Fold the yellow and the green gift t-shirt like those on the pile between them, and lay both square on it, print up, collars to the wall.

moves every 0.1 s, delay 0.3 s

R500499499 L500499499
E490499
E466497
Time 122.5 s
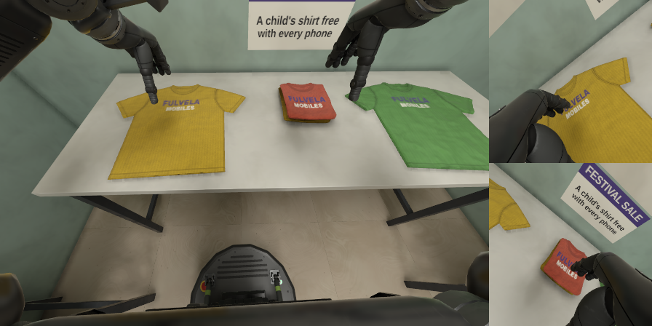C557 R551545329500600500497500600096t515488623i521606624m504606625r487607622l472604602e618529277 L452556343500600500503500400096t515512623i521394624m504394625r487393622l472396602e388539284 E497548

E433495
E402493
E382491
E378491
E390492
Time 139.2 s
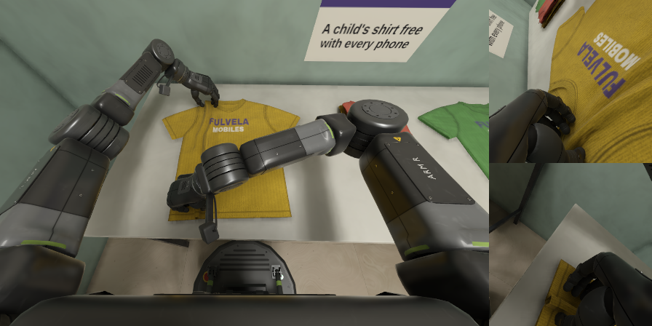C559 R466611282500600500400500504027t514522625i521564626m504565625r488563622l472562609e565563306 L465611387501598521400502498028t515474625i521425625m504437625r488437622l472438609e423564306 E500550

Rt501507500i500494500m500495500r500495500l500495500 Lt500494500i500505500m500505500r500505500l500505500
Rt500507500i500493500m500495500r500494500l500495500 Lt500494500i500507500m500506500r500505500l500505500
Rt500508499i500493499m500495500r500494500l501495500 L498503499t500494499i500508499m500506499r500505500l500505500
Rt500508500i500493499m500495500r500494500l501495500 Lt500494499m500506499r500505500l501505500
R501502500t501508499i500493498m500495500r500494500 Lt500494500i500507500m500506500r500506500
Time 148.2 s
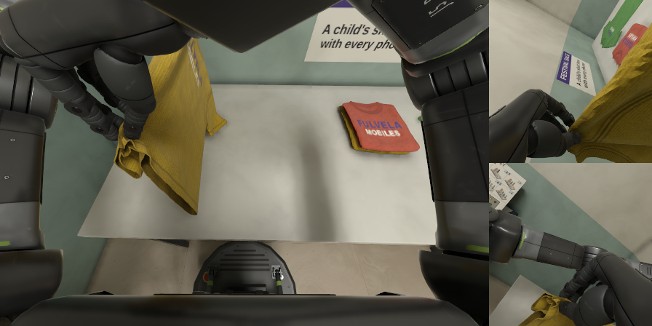C559 R467529281465594501406465504001t515536625i522552626m505552626r487547622l473549609e572528303 L466529387532584544407536498000t517456625i520440625m501451627r488453622l473450609e416535303 E500550

R501484498 L502484498
L501493498
hold
hold
hold
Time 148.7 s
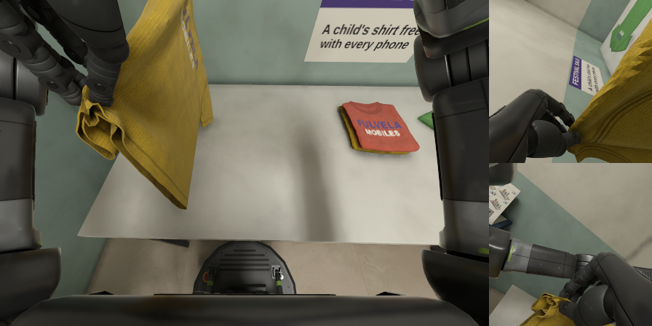C559 R467521281463593501407463504001t515536625i522552626m505552626r487547622l473549609e571525303 L466521387534582546408539499000t517455625i520440625m501451627r488453622l473450609e418530303 E500550

L501499499501500500500
hold
hold
hold
R502499498
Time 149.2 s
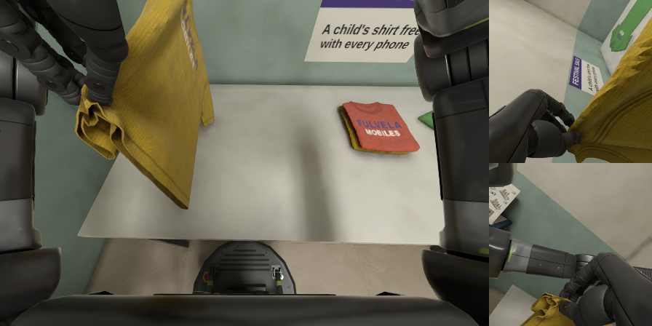C559 R467521281463593501407463504001t515536625i522552626m505552626r487547622l473549609e571525303 L466521387534582546408539499000t517455625i520440625m501451627r488453622l473450609e418530303 E500550

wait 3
R508498499500500499500 L509498498
R516498499 L517498499
R520499498500500498500 L521499499
R520500499500500498500 L521501499
R518504499499500497500 L518504499499499501500
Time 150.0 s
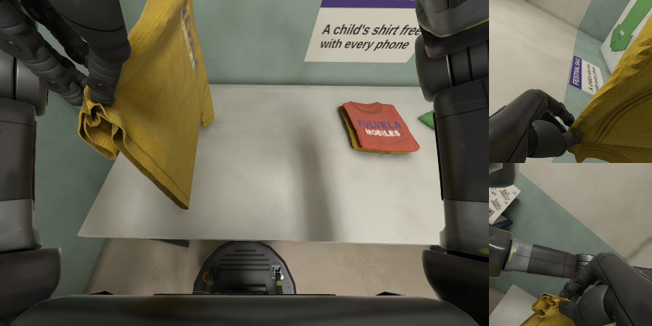C559 R470521281464593501407464504001t515536625i522552626m505552626r487547622l473549609e574525302 L469521387534582546408539499000t517455625i520440625m501451627r488453622l473450609e420531304 E500550

R516508499499500497500 L516508499499499502500
R515511499499500496500e514506498 L516511499499500502500
R514513499498500497500e513508498 L516513499499501502500e503505501
R514514499498500497500e514509498 L515514499
R514514498498500497500e512511499 L514513499499500501500
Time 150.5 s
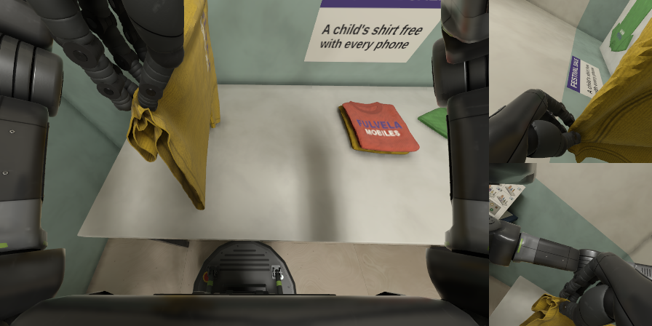C559 R479524281468595500405468504001t515536625i522552626m505552626r487547622l473549609e580527301 L478524387532583545407537498000t517456625i520440625m501451627r488453622l473450609e422533305 E500550

R515514498499500496500e511509498 L515514499499500502500
R514514499499500497500 L515514498499500502500
R515514499498500497500 L515514498499500502500
R514515499498500497500 L515514499499500502500
R514514499499500497500 L515513499499501502500
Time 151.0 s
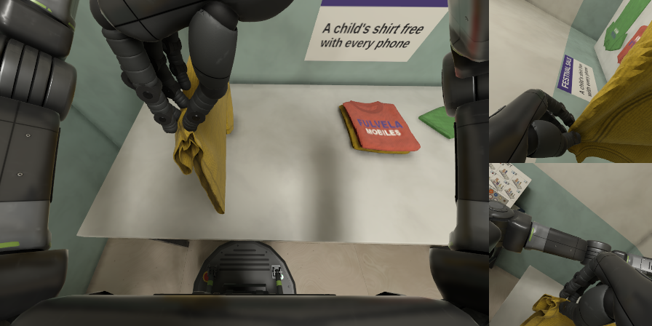C559 R486532280473596497404473505001t515536625i522552626m505552626r487547622l473549609e587532300 L485532386530585544406534498000t517456625i520440625m501451627r488453622l473450609e423536306 E500550

R514514499499500497500 L515514499
R514514498498500496500 L515514499499500501500
R514514499498500496500 L515514499499500502500
R514514499499500497500 L515514499499500502500
R514514499499500497500 L514514499499500502500
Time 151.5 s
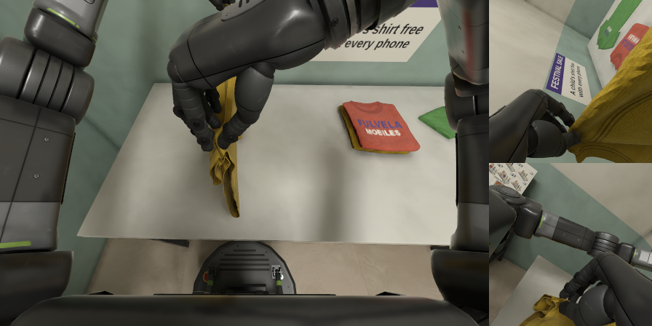C559 R494539280478597494402479506001t515536625i522552626m505552626r487547622l473549609e593538298 L492540386527587542405531498000t517456625i520440625m501451627r488453622l473450609e426539307 E500550

R514514499498500497500 L514514499499500502500
R514515499498501496500 L515514499499501502500
R514514499499501496500 L515514499
R514514498499500497500 L514513499499500501500
R513514499498500497500e514508491 L514514499499500502500
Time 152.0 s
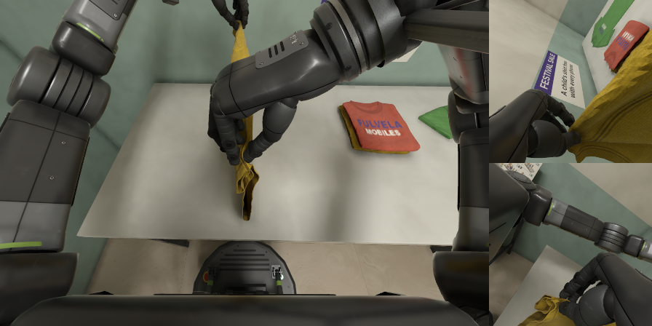C559 R501548280484598491401484507001t515536625i522552626m505552625r487547622l473549609e599543295 L500548386524589540404527498000t517456625i520440625m501451627r488453622l473450609e431542308 E500550

R513514499498500497500 L514514499499500502500
R513514499499500497500 L514514499499500502500
R513515499499500497500 L514514499499500502500
R514514499498500496500 L514513499
R514514499498500496500 L514514499499500501500
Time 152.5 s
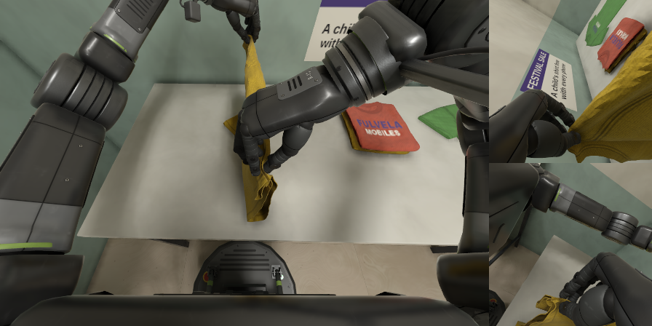C559 R509556280489599488401490508001t515536625i522552626m505552625r487547622l473549609e606548291 L508556386522590538403524498000t517456625i520440625m501451627r488453622l473450609e436545309 E500550

R513514499498500497500 L514514499499501502500
R513515499499500497500 L513514499499501502500
R513515499499500496500 L514514499499500502500
R513514499499501496500 L514514499499500502500
R513514499498501497500e506518492 L514513499
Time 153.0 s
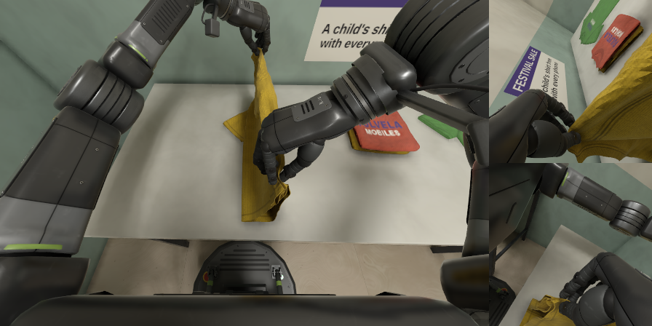C559 R516564280494599485400495508001t515536625i522552626m505552625r487547622l473549609e611553285 L515564386519591536402521498000t517456625i520440625m501451627r488453622l473450609e442547310 E500550

R512513499498500497500e500526496 L513513499499500501500
R508509499e498520498 L507508500499500501500
R502502499500500499500e499508499 L502502499
hold
hold
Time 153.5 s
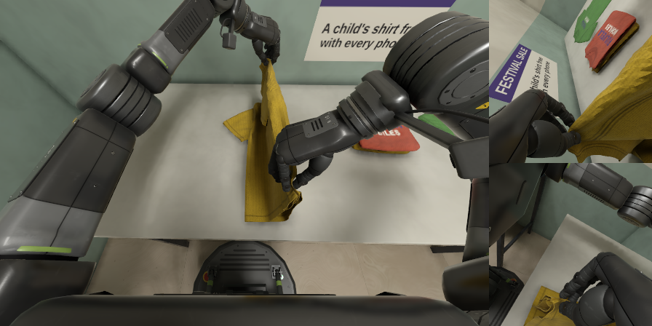C559 R523570280499598482400501509001t515536625i522552626m505552625r487547622l473549609e614562282 L522571386517593534402518498000t517456625i520440625m501451627r488453622l473450609e449548310 E500550

hold
hold
hold
hold
hold
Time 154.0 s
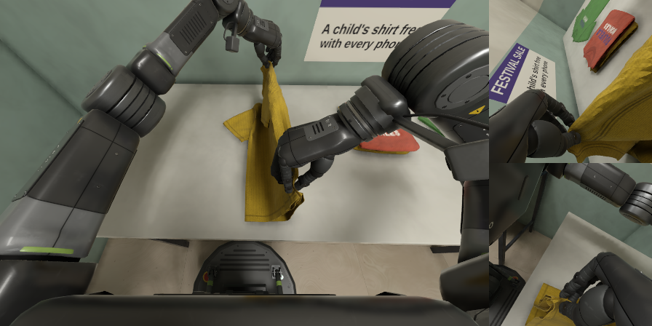C559 R523571280499598483400501509001t515536625i522551626m505552625r487547622l473549609e614562282 L522571386517593534402518498000t517456625i520440625m501451627r488453622l473450609e449548310 E500550

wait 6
R495500498 L495499499
R491501498501499500500 L492500499
R489502499 L489501499
R489502499 L489502499499500500500
R489502499501500499500 L490502499e494499500
R489503498501499499500 L490503499
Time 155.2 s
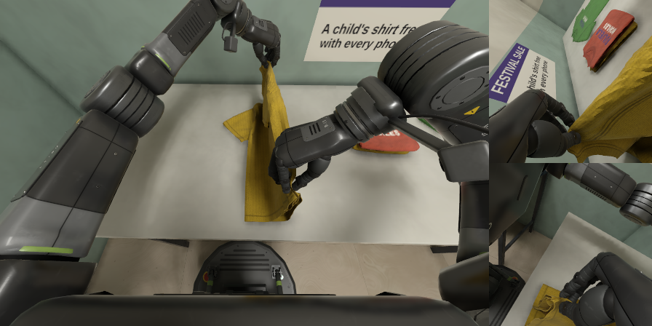C559 R520571280499599483400501508001t515536625i522551626m505552625r487547622l473549609e611562284 L519571386517593534402518498000t517456625i520440625m501451627r488453622l473450609e446549310 E500550

R488505498501499499500 L489504499499501499500
R487507499501500499500 L488507498
R486509499502500499500 L487508499499500498500
R486510499502500499500 L487509499499500498500
R486510498502499498500 L488510499499501498500
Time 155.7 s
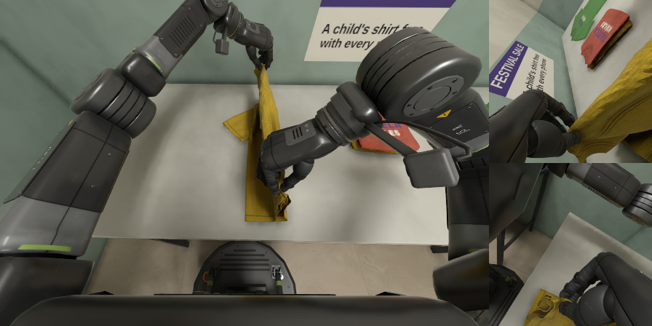C559 R515574280501599485400502507001t515536625i522551626m505552625r487547622l473549609e606563289 L514574386518593532402519499000t517456625i520440625m501451627r488453622l473450609e443551310 E500550

R486510498 L488510499499501499500
R486510499502500499500 L488510499499501499500
R486510499502500499500 L488509499499500498500
R487510498502500498500 L487510499499500498500
R486510498 L487510499
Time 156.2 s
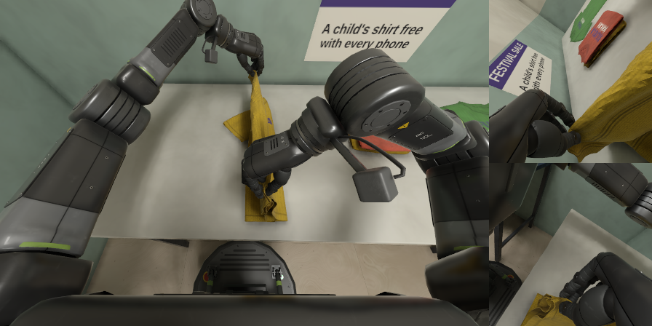C559 R508580280504599488400504506001t515536625i522551626m505552625r487547622l473549609e600565293 L508580386520593530402521500000t517456625i520440625m501451627r488453622l473450609e438555309 E500550

R486510499501500499500 L488509499499501499500
R487510499502499499500 L488510499498501499500
R487510498502499498500 L488510499
R487510498 L488510499499500498500
R487510499502500499500 L488509499499500498500
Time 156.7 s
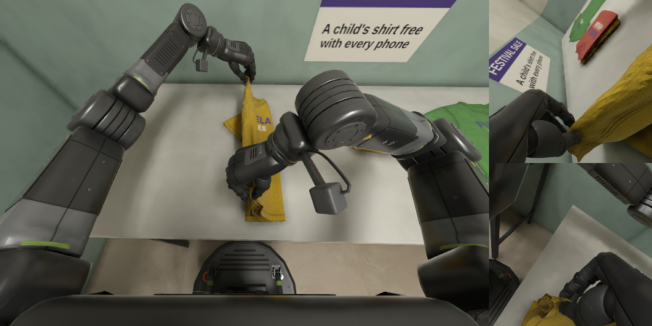C559 R501586280506599490400507506001t515536625i522551626m505552625r487547622l473549609e592567297 L502585386523593528403524500000t517456625i520440625m501451627r488453622l473450609e434560308 E500550

R487510499502500499500 L488510499499500498500
R488509499502500498500 L490509499499501499500
R489509498501500498500 L491510499499501499500
R490509499501500498500 L491509499
R491510499502500498500 L491509499499500498500
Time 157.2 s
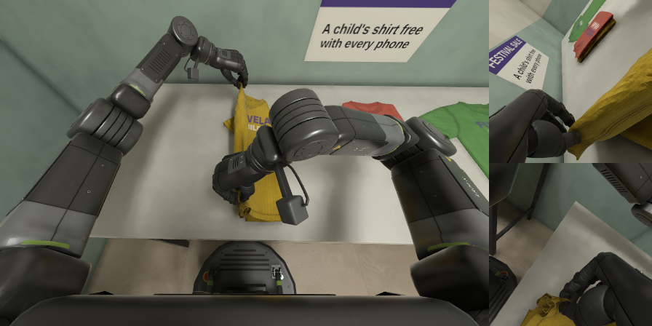C559 R495591280509599493401509505001t515536625i522551626m505552625r487547622l473549609e585569300 L497590386526593526404527500000t517456625i520440625m501451627r488453622l473450609e431563307 E500550

R491510498502499498500 L491509499
R491510498501500498500 L491510499499501498500
R490509499501500498500 L491509499
R490509499501500498500 L492508499
R491509499502500498500 L492509499499500499500
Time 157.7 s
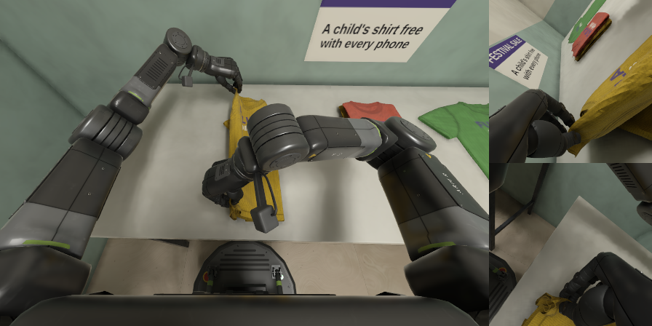C559 R491596280513599495401513505001t515536625i522551626m505552625r487547622l473549609e579571301 L493596386528593524404529500000t517455625i520440625m501451627r488453622l473450609e430567307 E500550

R491509499502500498500 L492509499499500498500
R491510499502500498500 L492510499499501498500
R491510498501500498500 L491509499
R491509498501500498500 L492509499499501499500
R491509499501500498500 L492509499
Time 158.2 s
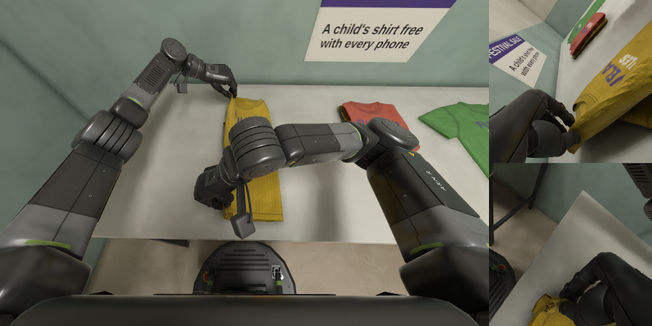C559 R485602281517599497402517506001t515536625i522551626m505552625r487547622l473549609e573572303 L488602387531592522405532501000t517455625i520440625m501451627r488453622l473450609e429569306 E500550

R491510499501499498500 L493509499499500498500
R491509499501499498500 L493508498
R494505499501500499500 L495505498500500499500
hold
hold
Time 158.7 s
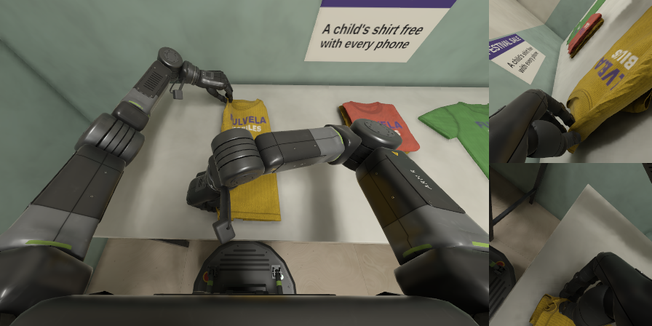C559 R480607280521598499402521505001t515536625i522551626m505552625r487547622l473549609e566573303 L484607387534592520406534501000t517455625i520440625m501451627r488453622l473450609e430570306 E500550

hold
hold
hold
hold
R500499500
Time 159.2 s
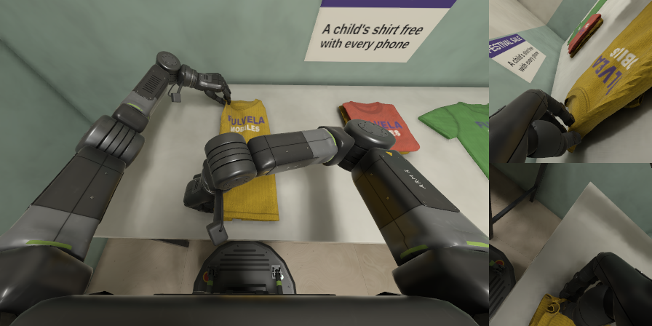C559 R480608281521598499402521505001t515536625i522551626m505552625r487547622l473549609e566573303 L483608387534592520406535502000t517455625i520440625m501451627r488453622l473450609e429571305 E500550

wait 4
Rt504531485i498483492m499493496r500503501l499503501 Lt502472485i500515494m503508495r499497500l499498501
Rt502510496i499503500m499507500r499511501l497515502 Lt500494496i500501498m502494499r498488501l497487502
Rt501487499i500518501m499521501r499529502l498527501 Lt498521501i501486500m501474501r499476501l498474501
Rt501476500i501526499m500525500r500528501l501528499 Lt498528501i500481500m500474499r500474501l501472499
Rt500472500i501525498m500519499r501517499 Lt498533500i500482500m502480498r501484499
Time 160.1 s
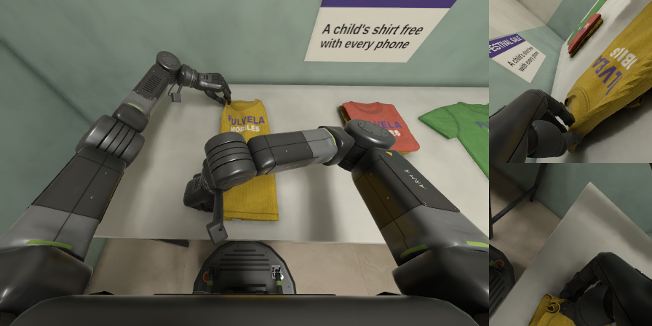C559 R480608281521598499402521505003t514538624i520555626m504557626r487554623l470558611e566573303 L483608387534592521406535502000t518455624i521438625m503446626r486445622l471442611e429571305 E500550

Rt500485500i500514498m500511499r501508498l502509498 Lt499518499i500491500m501489498r501491499l502491498
Rt500496500i500505500m500504500r501504498 Lt500507499i500498500m501495499r501493499
Lt500501500m500498500
Ri500499500r500502500 Ll500499500
Ri500499500
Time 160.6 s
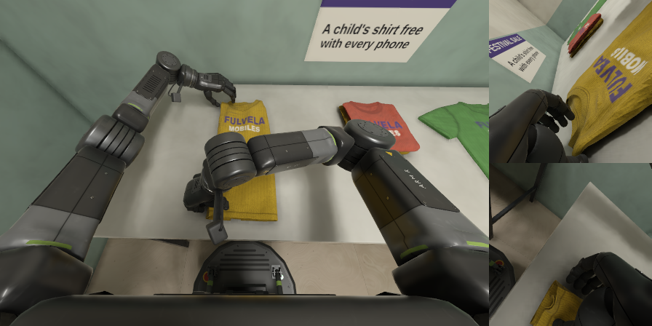C559 R480608281521598499402521505053t515512624i521581625m504580625r488580622l472583609e566573303 L483608387534592521406535502053t515487624i521419625m504420625r487421622l472418609e429571305 E500550

L500499499
hold
R500499499 L499498499
R499499499
R498499499 L498498499
R498499499 L497499498
R498498499 L496498498
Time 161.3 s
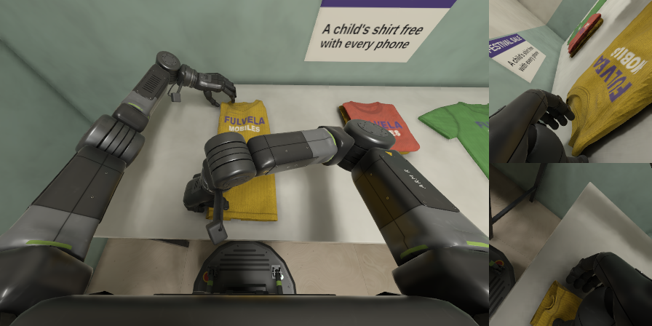C559 R479608281521598499402521505052t515513624i521580625m504580625r487581622l472583609e565573303 L483608387534592521406535502052t515487624i521420625m504420625r488419622l472417609e430571306 E500550

R498498499 L497498498
R498498499 L497497499
R498498499 L497497499
R497498499 L497497499
R497497499 L497497498
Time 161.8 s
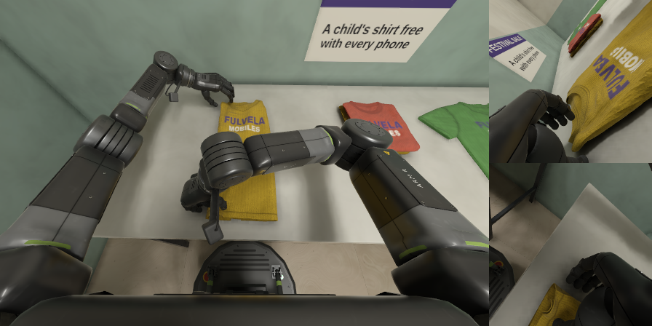C559 R478608281521598499402521505052t515513624i521580625m504580625r487581622l472583609e564573304 L481607387534592521406535502052t515487624i521420625m504420625r488419622l472417609e429570305 E500550

R497496499 L496496498
R497495499 L496495498
R496494499 L495493499
R496492499 L495491499
R496489499 L495489499e496491501
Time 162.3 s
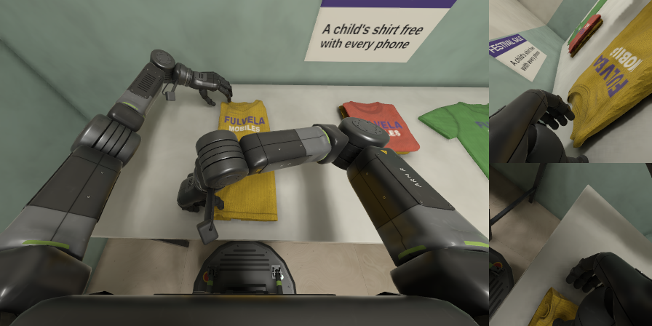C559 R476606281521598499402521505052t515513624i521580625m504580625r487581622l472583609e562572304 L479606387534592520406535502052t515487624i521420625m504420625r488419622l472417609e427570305 E500550

R496486499 L494486498e494491501
R495483499 L494482498
R495481499 L494480498
R495478499 L494478499
R496476499 L494476499
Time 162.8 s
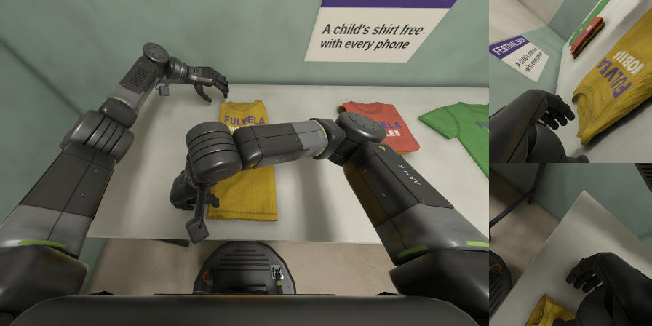C559 R474601281521598499402521505052t515513624i521580625m504580625r487581622l472583609e558569305 L475601387534592521406534502052t515487624i521420625m504420625r488419622l472417609e424567305 E500550

R497477499 L495476499
R497479499 L497478498
R498484499 L498483498
R500492499
L501497499
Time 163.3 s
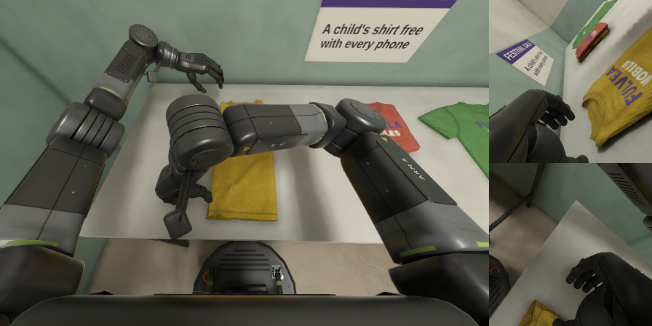C559 R471589281521598499402521505052t515513624i521580625m504580625r487581622l472583609e554561307 L472589387534592521406535502052t515487624i521420625m504420625r488419622l472417609e423562306 E500550

R501499500
hold
R503499500500501500500t500498500i500503500m500503500r500503500l500503500 L500498497t500503500i500497500m500497500r500498500l500498500
R514498507501506502500t500496500i500504500m500504500r500504500 L499498490498495500500t500504500i500496500m500496500r500496500l501499501
R527498516501511504500l500503500 L498498482495490500500l501499500
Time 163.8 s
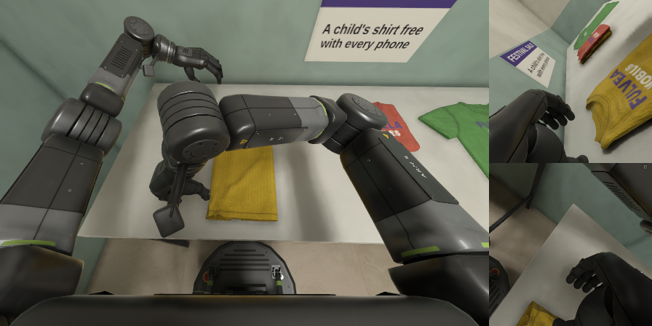C559 R471588281521598499402521505052t515513624i521580625m504580625r487581622l472583609e554560307 L472588387534592520406535502052t515487624i521420625m504420625r488419622l472417609e423561306 E500550

R535498521500514506500 L498498477494488500500l500498500
R536497521500514506500 L498497477494488500500e466510482
R536497521500514506500 L498498477494488500500e469506482
R535498521501514505500 L497498477494488499500e472504482
R535498521501514505500 L497498477494488499500
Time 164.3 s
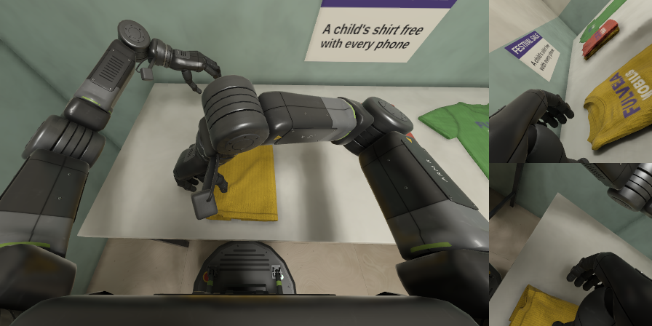C559 R485587290512599497404513526060t515509624i521584625m504584625r487585622l472587609e571563305 L470587378530594518407533482060t515491624i521416625m504416625r488415622l472413609e408567299 E500550

R535498521500514505500 L497497478494488499500
R535498522500515505500 L498497478494489500500
R535498521500514505500 L498498478494489500500
R535498521501514505500 L498497478494488499500
R535498521501514506500 L497498477494488499500
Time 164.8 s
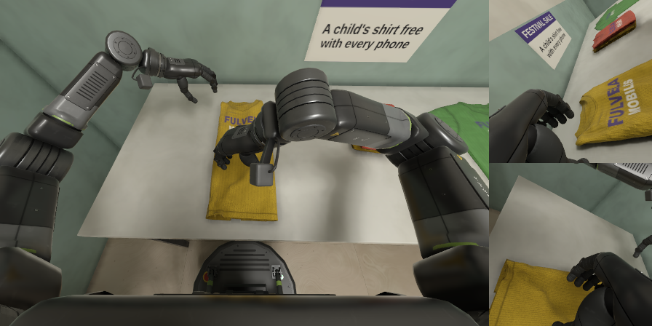C559 R501587300503600495412505547060t515509624i521584625m504584625r487585622l472587609e594566296 L468587368528595515413531462060t515491624i521416625m504416625r488415622l472413609e394568290 E500550

R534498520500514506500 L497497478494488500500
R535498521500515505500 L497498478494488500500
R535498521500515505500 L497497478494488500500
R535498521501514505500 L496498478494488500500
R534498520501514505500 L496497478494488500500
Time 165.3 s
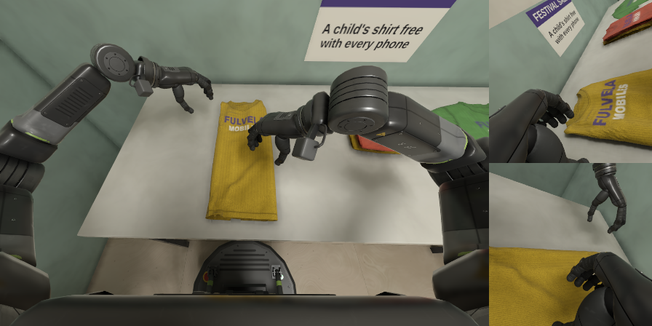C559 R520586312490600497429495570060t515509624i521584625m504584625r487585622l472587609e612568282 L466586356525596510425526439060t515491624i521416625m504416625r488415622l472413609e385566282 E500550

R532498519501513505500 L497498480495489499500e489493488
R521498512500509503500 L498498487497493499500e493493493
L499498494498497500500e498497498
Le501500501
hold
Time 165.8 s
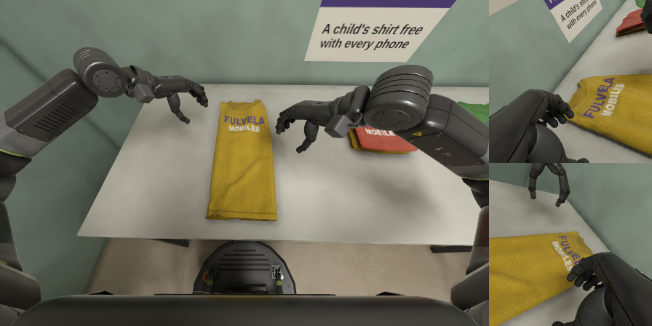C559 R534585321483598500445490583060t515509624i521584625m504584625r487585622l472587609e623567269 L464585347524597507437522425060t515491624i521416625m504416625r488415622l472413609e379563276 E500550

hold
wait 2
L500500499
R499499499
hold
hold
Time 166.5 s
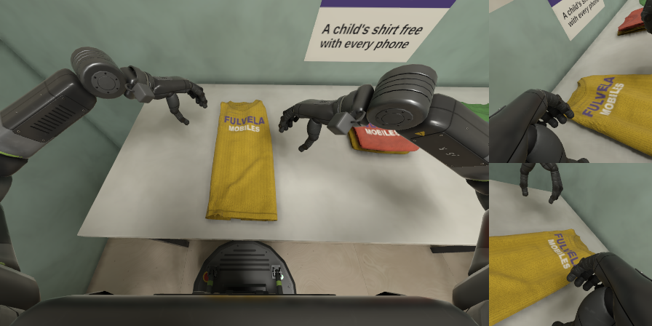C559 R534585321483599500445490583060t515509624i521584625m504584625r487585622l472587609e623567269 L464585347524597506437520425060t515491624i521416625m504416625r488415622l472413609e379563276 E500550

hold
R495504503500503501500 L507503494499496500500
R490509508500507502500 L514508489498491500500
R486512510499509502500 L518511486497489500500
R486511510499509502500 L517511487496490500500
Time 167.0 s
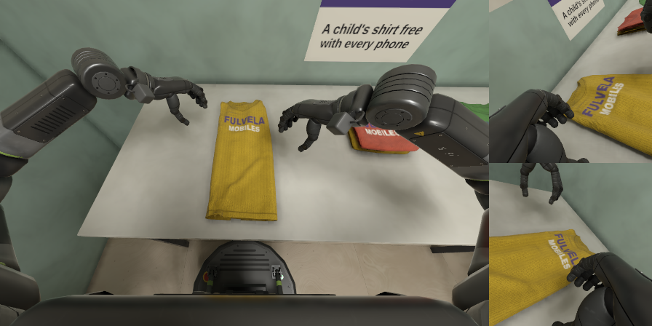C559 R532586322482598501448490585060t515509624i521584625m504584625r487585622l472587609e622568270 L466587346524597506440520422060t515491624i521416625m504416625r488415622l472413609e379563277 E500550

R486511510500509502500 L517511487496490500500
R487511510500509501500 L517511486497489500500
R487511510499509501500 L518511486497489500500
R487511510499508502500 L517511487497489500500
R487512509500508502500 L516511488497489500500
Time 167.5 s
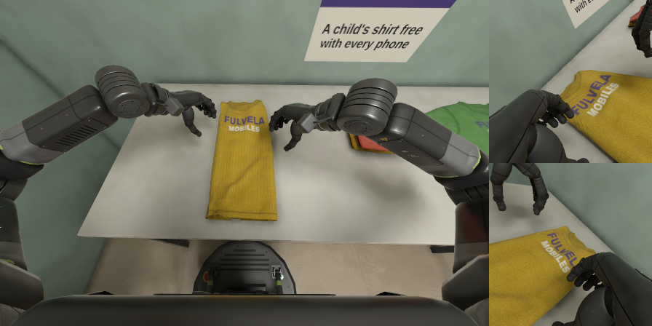C559 R525593328480598502462490592060t515509624i521584625m504584625r487585622l472587609e616573276 L474593339523597505456515411060t515491624i521416625m504416625r488415622l472413609e383566280 E500550

R489512507500508501500 L514511489497490499500
R492511505500506501500 L511511492498493500500
R494511503500504500500 L508511494
R496512500 L505512497499498500500e504504503
R497512499500501500500 L503513498
